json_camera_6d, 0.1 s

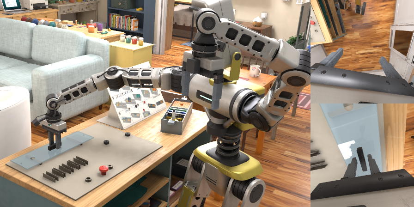R -455 189 1807, -5 93 35, -82 -24 52, 32. L 122 -16 1092, -5 93 35, 60 31 -74, 110. Base. Camera 878, 5 -93 -35
{"right": {"position": [-0.455, 0.189, 1.807], "rotation": [-0.576, 0.264, -0.774, -0.816, -0.242, 0.525], "gripper": 0.032}, "left": {"position": [0.122, -0.016, 1.092], "rotation": [0.801, -0.175, 0.573, 0.597, 0.309, -0.740], "gripper": 0.110}, "base": [0.000, 0.000, 0.000]}

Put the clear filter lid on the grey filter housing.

{"right": {"position": [-0.455, 0.189, 1.807], "rotation": [-0.576, 0.263, -0.774, -0.816, -0.242, 0.525], "gripper": 0.000}, "left": {"position": [0.122, -0.016, 1.092], "rotation": [0.801, -0.175, 0.573, 0.597, 0.310, -0.740], "gripper": 0.110}, "base": [0.000, 0.000, 0.000]}
